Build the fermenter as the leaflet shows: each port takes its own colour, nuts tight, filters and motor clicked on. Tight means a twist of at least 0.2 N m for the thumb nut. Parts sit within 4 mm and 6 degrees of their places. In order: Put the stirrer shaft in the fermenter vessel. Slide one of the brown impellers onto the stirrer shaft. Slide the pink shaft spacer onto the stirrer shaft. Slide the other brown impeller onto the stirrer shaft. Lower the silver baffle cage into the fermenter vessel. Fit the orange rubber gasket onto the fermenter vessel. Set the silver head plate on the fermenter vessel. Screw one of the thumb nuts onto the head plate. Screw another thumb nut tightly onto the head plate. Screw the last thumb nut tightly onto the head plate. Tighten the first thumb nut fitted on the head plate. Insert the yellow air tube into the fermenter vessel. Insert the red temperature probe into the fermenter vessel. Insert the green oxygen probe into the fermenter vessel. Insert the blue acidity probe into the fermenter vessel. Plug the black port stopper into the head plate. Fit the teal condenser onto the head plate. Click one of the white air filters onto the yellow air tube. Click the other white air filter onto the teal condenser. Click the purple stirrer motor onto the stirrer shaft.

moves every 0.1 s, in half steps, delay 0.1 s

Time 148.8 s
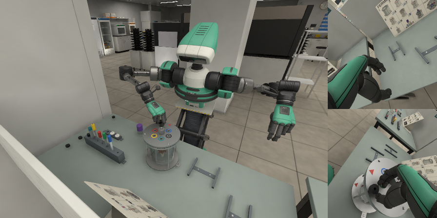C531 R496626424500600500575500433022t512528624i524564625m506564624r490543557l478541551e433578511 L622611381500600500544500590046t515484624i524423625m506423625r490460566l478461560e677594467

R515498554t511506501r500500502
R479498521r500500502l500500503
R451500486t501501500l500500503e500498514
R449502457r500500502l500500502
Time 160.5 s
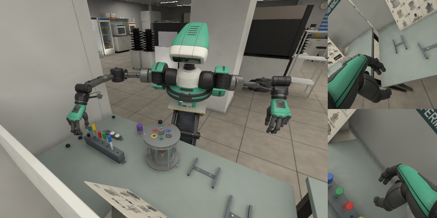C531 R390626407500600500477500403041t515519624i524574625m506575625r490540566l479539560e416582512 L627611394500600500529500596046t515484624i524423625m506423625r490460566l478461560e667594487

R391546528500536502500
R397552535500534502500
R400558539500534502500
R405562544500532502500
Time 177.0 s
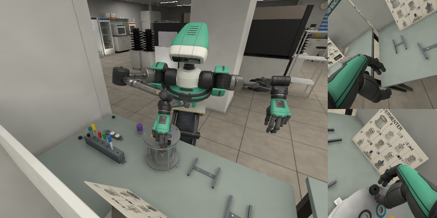C531 R503626383499600500480500402027t512525624i523567625m507567625r490540566l479539559e438567459 L627611394500600500529500596046t515484624i524423625m506423625r490460566l478461560e667594487

R559500508t508505500e534490474
R525500523t507509499
R481498536t501502500
R445500531
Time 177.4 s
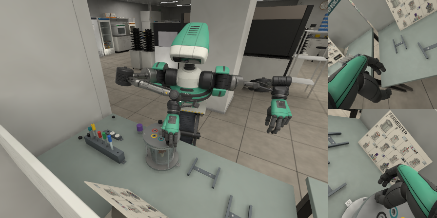C531 R512626386499600500480500402024t516527624i523567625m507567625r490540566l479539559e445566454 L627611393500600500529500596046t515484624i524423625m506423625r490460566l478461560e667594487

R430500513
R439502502
R466502500
R490500501
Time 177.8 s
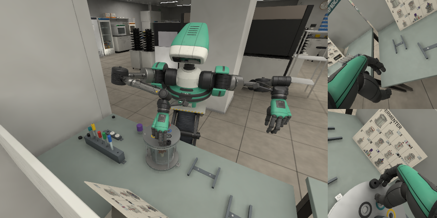C531 R500626388500600500480500402025t515527625i523567625m507567625r490540566l479539559e436568461 L627611394500600500529500596046t515484624i524423625m506423625r490460566l478461560e667594487

hold
hold
R506498483e514492488
R519498466
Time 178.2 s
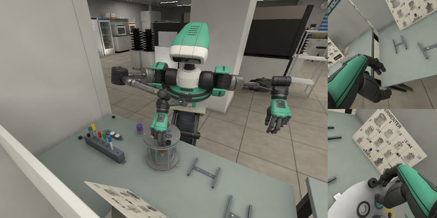C531 R500627388500600500480500402025t515527625i523567625m507567625r490540566l479539559e435568462 L627611394500600500529500596046t515484624i524423625m506423625r490460566l478461560e667594487

R545500468
R565502480
R564500500
R546498518t511508499
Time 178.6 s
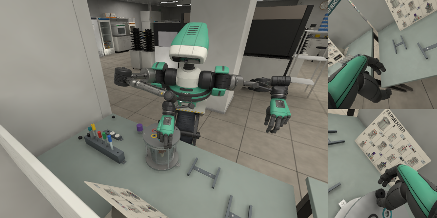C531 R509627383500600500480500402032t510520625i523567625m507567625r490540566l479539559e442567455 L627611394500600500529500596046t515484624i524423625m506423625r490460566l478461560e667594487

R500500532t504505499e488492513
R457500535t500501500e459496537
R433498519e452502544
R431500503e461502539
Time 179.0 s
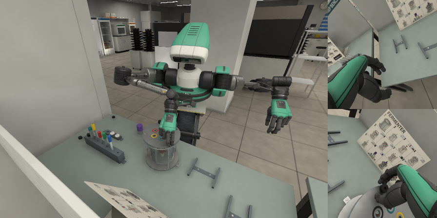C531 R508626388500600499480499402028t516527624i524568625m508573627r490540566l479539559e441566456 L628611394500600500528500596046t515484624i524423625m506423625r490460566l478461560e667594487

R460500483m499495499
R500498468m500499500
R542502469
R567502481m500501500
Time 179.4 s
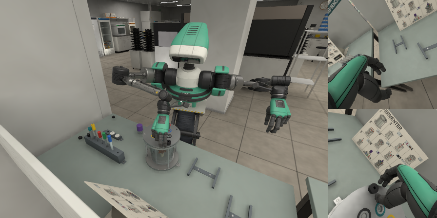C531 R502626384500600500480500402025t514526625i523567625m506566625r490540566l479539559e438567460 L627611394500600500529500596046t515484624i524423625m506423625r490460566l478461560e667594487

R564500500t505502500
R544500518t511508500
R498500532t504504499e488492513
R457498535t500501500
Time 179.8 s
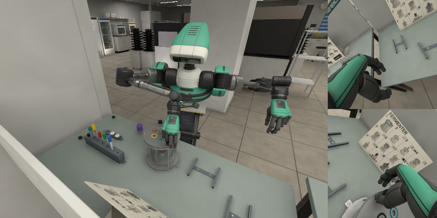C531 R513627385499600500480500402025t516527625i523567625m506567625r490540566l479539559e445567453 L627611394500600500529500596046t515484624i524423625m506423625r490460566l478461560e667594487

R433498519
R431500503
R460502483m499495499
R500500468m500499500
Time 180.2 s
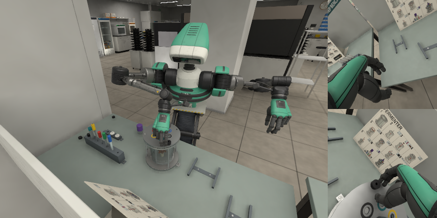C531 R501627387500600500480500402026t515527625i523568625m506567625r490540566l479539559e437567461 L627611394500600500529500596046t515484624i524423625m506423625r490460566l478461560e667595487

R545500468e541494461
R567500479e550492456
R564498502e538492469
R544500520t511509499e518496486
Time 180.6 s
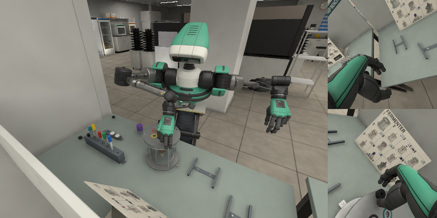C531 R509627383500600500480500402032t509520625i523567625m506567625r490540566l479539559e443567455 L627611394500600500529500596046t515484624i524423625m506423625r490460566l478461560e667594487

R498500530e486498512
R457498533t501501500e461498535
R435500522t499499500
R431502503
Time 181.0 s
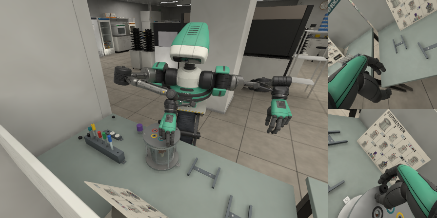C531 R508626388500600499480499402028t516527624i524568625m507573627r490540566l479539559e441566457 L627611393500600500529500596046t515484624i524423625m506423625r490460566l478461560e667594487

R460502483m499496498
R500500468m500499499
R544500470
R567500481e548490458
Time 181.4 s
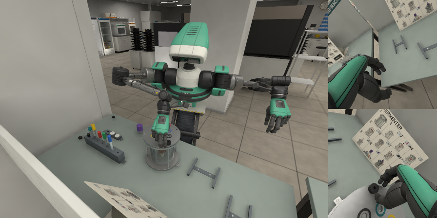C531 R502627384500600500480500402025t515526624i523567625m506566625r490540566l479539559e438567460 L627611394500600500529500596046t515484624i524423625m506423625r490460566l478461560e667594487

R564498500
R542498518t509508500m500500501
R498500532t503504500
R457500535t500501500
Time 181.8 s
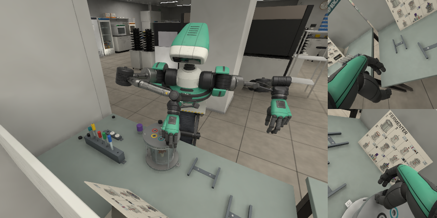C531 R513627385499600500480500402025t515526624i523567625m507567625r490540566l479539559e445566453 L627611394500600500529500596046t515484624i524423625m506423625r490460566l478461560e667595487

R435498520
R431500503m499494498
R460502483m499495498
R500500468m500499499e516498484
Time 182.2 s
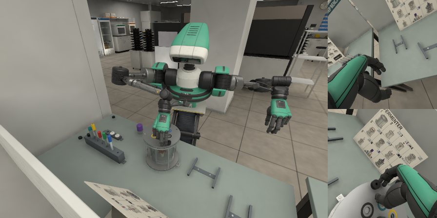C531 R501627387500600500480500402026t515527624i524568625m507567625r490540566l479539559e437567461 L627611394500600500529500596046t515484624i524423625m506423625r490460566l478461560e667595487

R545500468e537492465
R567500479e550492456
R564500502
R546498520t513508500
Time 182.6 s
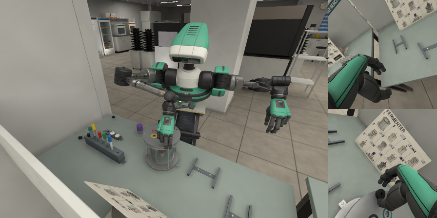C531 R509627383499600500480500402032t507520624i523567625m507566625r490540566l479539559e443567455 L627611394500600500529500596046t515484624i524423625m506423625r490460566l478461560e667594487

R500500532t505505500
R457500533t501501500
R433500519t499500500
R427502502m498495499e463502537
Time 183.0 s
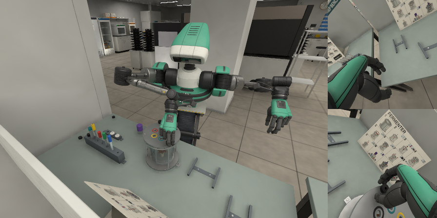C531 R508626388500600499481499402028t516527624i523567625m508574627r490540566l479539559e441566456 L628611394500600500528500596046t515484624i524423625m506423625r490460566l478461560e667594487

R458502484m498494499
R498498467m499499500
R543500467
R567500479m501501500
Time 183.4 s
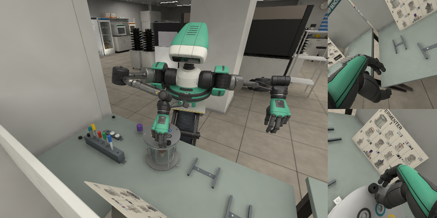C531 R502627384500600500480500402025t515527624i523567625m506566625r490540566l479539559e438567460 L627611394500600500529500596046t515484624i524423625m506423625r490460566l478461560e667594487

R566500501
R552498521498500498500t514505501e524490483
R504498531t512507500
R466498532t503502500
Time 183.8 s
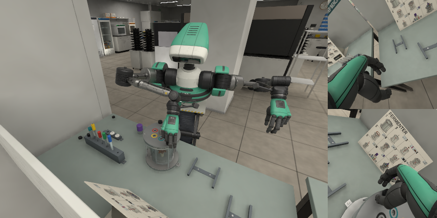C531 R513627385500600500480500402026t514526624i523567625m507567625r490540566l479539559e445566453 L627611394500600500529500596046t515484624i524423625m506423625r490460566l478461560e667594487

R460498509t501500500
R470500486t498499500
R488500486m498494498
Rm499497499
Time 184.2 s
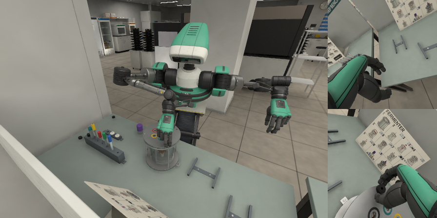C531 R506627386500600500480500402026t516527624i523567625m507568625r490540566l479539559e440567457 L627611394500600500529500596046t515484624i524423625m506423625r490460566l478461560e667594487

Rm500499500
hold
Rm500501501
Rt500504500i500497500m500497500
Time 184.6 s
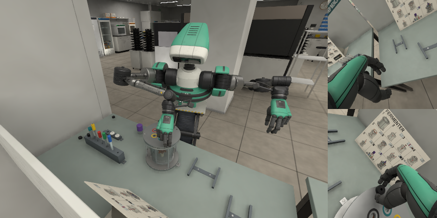C531 R507627385500600500479500402025t515526624i523567625m506566625r490540566l479539559e440567457 L627611394500600500529500596046t515484624i524423625m506423625r490460566l478461560e667594487

Rt500505500i500496500m500495500
Rt500502500i500496500m500495500
Rt500499500i500495500m500495500
R498500500t500502500i500499500m500499500
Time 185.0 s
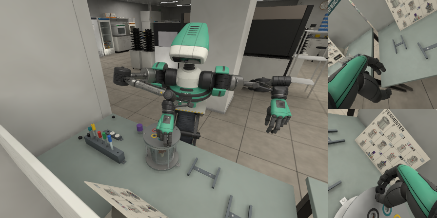C531 R507627385500600500479500402021t515528625i523563625m506563626r490540566l479539559e440567457 L627611394500600500529500596046t515484624i524423625m506423625r490460566l478461560e667594487

Rt501516496i499494498m500494497r500500499l500500499
R500500502500502500500t503529489i498489495m499489494r500500497l500500497
R500500500500508500500t504535485i498485494m499485492
R500498500500514500500t503525491i499489496m499490495r500500497
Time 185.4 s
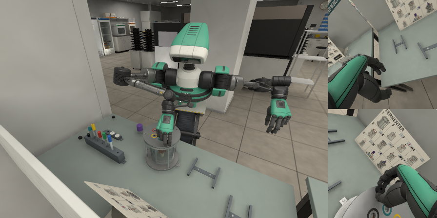C531 R507627386500600500478500402017t515530624i523562625m506561625r490540564l479539557e440567457 L627611394500600500529500596046t515484624i524423625m506423625r490460566l478461560e667594487

R498498498500518500500r500500497l501501498
R498498498500520500500t504527490i498487496m500488495l501501498
R498498500500518500500t505530487i497486495m500486494r500500497l501501498e513490492
R498498498500518500500t506532486i497485494m499485493r500501497l500500498
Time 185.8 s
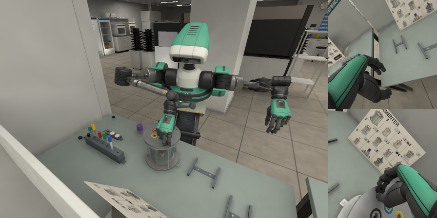C531 R506627386500600500466500406016t513531624i525561625m506562625r490540561l479540555e443567455 L627611394500600500529500596046t515484624i524423625m506423625r490460566l478461560e667594487

R498498498500518500500t507532486l500500498
R498498500500516500500t508532486m499485493r500501497l500500498
R498498500500510500500l500501498
hold
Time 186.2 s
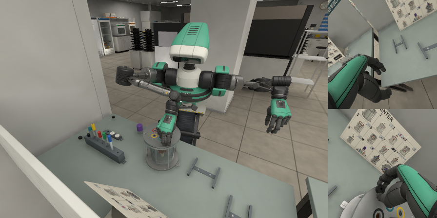C531 R507627386500600500456500410015t512531624i525561625m506561625r490541557l479540552e445565453 L627611394500600500529500596046t515484624i524423625m506423625r490460566l478461560e667594487

Rt509532486r500501499
hold
R498498498500504500500
R498498500500510500500t510532486r499501499
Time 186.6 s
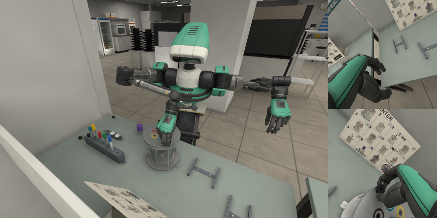C531 R506627386500600500455500411015t512531624i525561625m506561625r490542556l478541551e445565453 L627611394500600500529500596046t515484624i524423625m506423625r490460566l478461560e667594487

R498498500498516500500
R500498500500518500500
R500498500500518500500
R498498500500518500500t511532486r500501500
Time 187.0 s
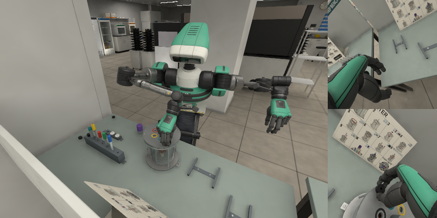C531 R506627386500600500446500416015t512531624i525561625m506562625r489543556l478541551e447565452 L627611394500600500529500596046t515484624i524423625m506423625r490460566l478461560e667594487

R498498500500520500500
R498498500500520500500t512533485i496485494
R498498500500516500500
R498498500500510500500
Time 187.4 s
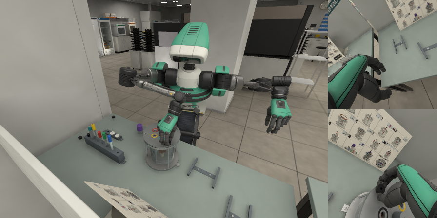C531 R506627386500600500436500423015t512531624i524561625m506561625r490543556l478541551e450566450 L627611394500600500529500596046t515484624i524423625m506423625r490460566l478461560e667594487

hold
Rt513533485
hold
R498498500500504500500
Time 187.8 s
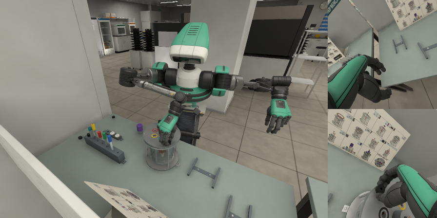C531 R506627386500600500434500425016t513531624i524561625m506561625r490543556l478541551e451566449 L627611394500600500529500596046t515484624i524423625m506423625r490460566l478461560e667594487

R498498500500510500500
R498498500500516500500e513494494
R498498500500518500500
R500498500500518500500
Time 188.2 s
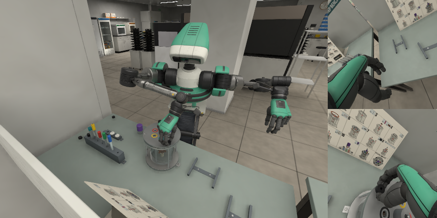C531 R506627386500600500428500430016t513531624i524561625m506561625r490543556l478541551e452565449 L627611394500600500529500596046t515484624i524423625m506423625r490460566l478461560e667594487

R498498500500520500500
R498498500500520500500
R498498500500520500500t513533485
R498498500500518500500
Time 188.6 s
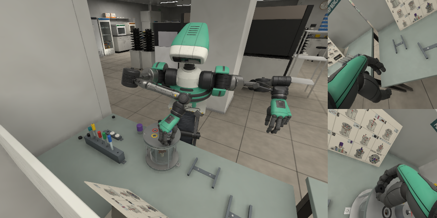C531 R506627386500600500420500440016t513531624i524561625m506561625r490543556l478541551e455566447 L627611394500600500529500596046t515484624i524423625m506423625r490460566l478461560e667594487

hold
hold
R498498500498510500500
R498498500498516500500t514533485
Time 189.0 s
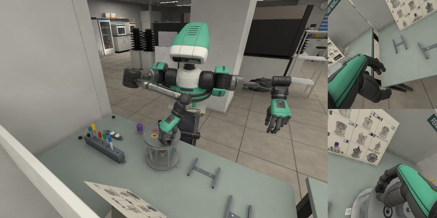C531 R506627386500600500416500445016t513531624i524561625m506561625r490543556l478541551e457566446 L627611394500600500529500596046t515484624i524423625m506423625r490460566l478461560e667594487

R498498500500520500500
R498500500500520500500
R498500500500520500500
R498498500500520500500e515498494
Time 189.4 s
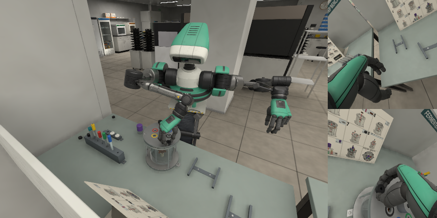C531 R506627386500600500410499456016t513531624i524561625m506561625r490543556l478541551e459567444 L627611394500600500529500596046t515484624i524423625m506423625r490460566l478461560e667594487

R498500500500520500500
R498500502500518500500t515534484
R498498502500512500500
hold
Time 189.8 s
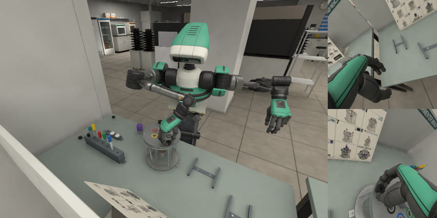C531 R506627386500600500405499467016t514531624i524561625m506561625r490543556l478541551e462567443 L627611394500600500529500596046t515484624i524423625m506423625r490460566l478461560e667594487

hold
R498500500500510500500e508492499
R498500500500516500500e517488496
R498500500500520500500
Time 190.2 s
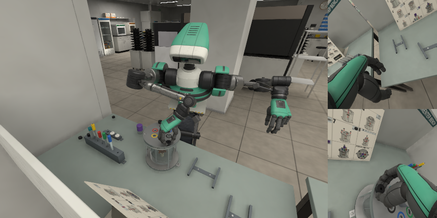C531 R506627386500600500404499472016t515530624i524561625m506561625r490543556l478541551e463566443 L627611394500600500529500596046t515484624i524423625m506423625r490460566l478461560e667594487

R498500502500520500500e519492494
R499498504500518500500t503530486m499484492
R499498504500518500500e516488498
R503498508502518498500t490518492m500485493
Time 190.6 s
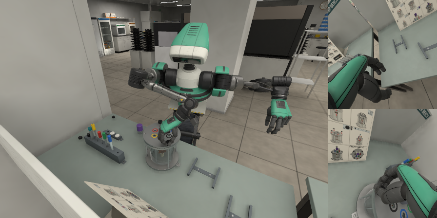C531 R505627385499600499401499485000t529552616i522556623m505558623r490543556l478541551e466565442 L627611393500600500529500596046t515484624i524423625m506423625r490460566l478461560e667595487

R509496509500518498500t490509496i499489496e516488498
R511498508t490510496e514490498
Rt491510495i499488496m498487494
Rt491511495
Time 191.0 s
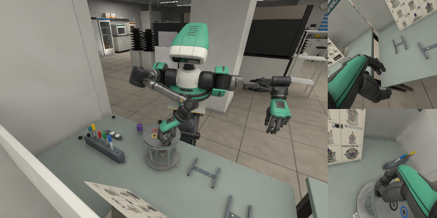C531 R505627385499600499400499495000t529553617i523556623m507556623r490543556l478541551e468563442 L627611393500600500529500596046t515484624i524423625m506423625r490460566l478461560e667595487

Rt491512494i498487495m499486493
Ri498486495
R511496506m500486493
R511486506t490513493i498485494
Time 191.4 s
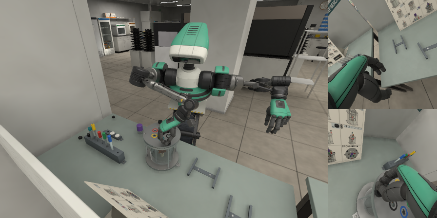C531 R505627385499600499400499495000t530553617i523556624m508556624r490543556l478541551e469563442 L627611394500600500529500596046t515484624i524423625m506423625r490460566l478461560e667594487

R511476506m497485493
R513468506t490514493e507480505
R512472504e510480503
R508486503i498485494e508488501
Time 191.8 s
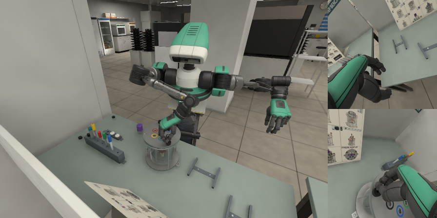C531 R506622386500600499400500494000t529552618i522556625m505545620r490543556l478541551e469560443 L627611394500600500529500596046t515484624i524423625m506423625r490460566l478461560e667594487

R502496500i498484494m500498500
Rt486488507i501499501m501510508r500497510l501498508
Rt486490506i501496500m501510508
R500500502t486492505i500494500
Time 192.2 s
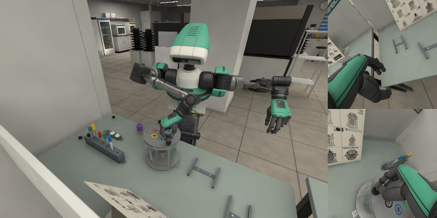C531 R506621385500600500400500494000t527549621i523557626m505546622r490541561l479540555e470559443 L627611394500600500529500596046t515484624i524423625m506423625r490460566l478461560e667595487

Rt494506498i499491497m501498499r500500501l500500501
R500500502t501522490i497487494m499489494r500500497l500500498
Rt503532483i496483492m499485491
Rr500500497l501501497
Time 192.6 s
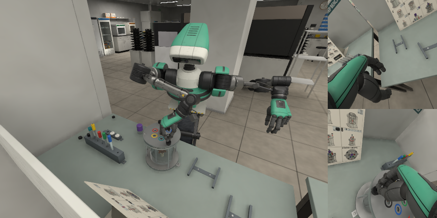C531 R506621386500600500400500494000t516547623i524552625m504546623r490540564l479539558e469559443 L627611394500600500529500596046t515484624i524423625m506423625r490460566l478461560e667595487

Ri497482492m501491495r500500497
Rt504526485i502479491m500491494l501501498
Rt504526485r500500498l500500498
Rt503519489i498485493m500496496l500500499
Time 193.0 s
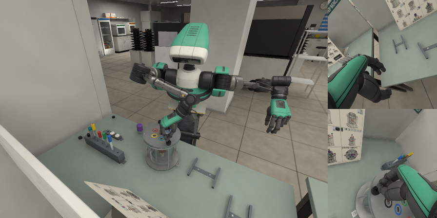C531 R506621386500600500400500494000t516549622i523554626m505544622r490540561l479540555e469559443 L627611394500600500529500596046t515484624i524423625m506423625r490460566l478461560e667595487

Rt500499498i500502499m501510501r500500502l500500502
Rt499480502i501512500m501518503r500499503l500499504
Rt498474503i501515500m501522504r500500506l500500503
Ri501512500r500501504l500500502
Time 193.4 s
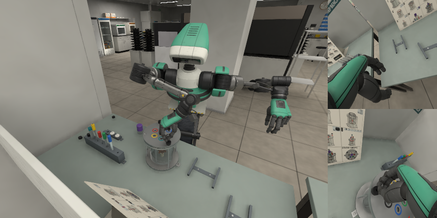C531 R506621386500600500400500494003t517541622i524561626m506556623r490540562l479540557e469559443 L627611394500600500529500596046t515484624i524423625m506423625r490460566l478461560e667595487

Ri500506499m500510501r500500502l500500502
Rr500500501
hold
Ri500501500
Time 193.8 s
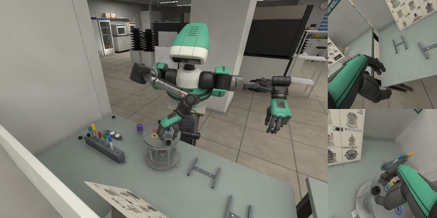C531 R506621386500600500400500494032t515523624i524570625m507570625r490540566l478540559e469559443 L627611394500600500529500596046t515484624i524423625m506423625r490460566l478461560e667595487

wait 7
Rt500497500i500504500m500504500
Rt500496500m500505500
Ri500504500
hold
R500494500
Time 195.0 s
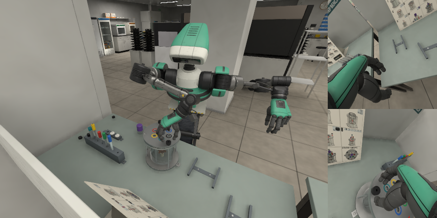C531 R506621386500600500400500494040t515520624i524574625m507575625r490540566l478540559e469559443 L627611394500600500529500596046t515484624i524423625m506423625r490460566l478461560e667595487

R500474500e507476507
R498458502e508462513
R487458506e498464516
R470468512
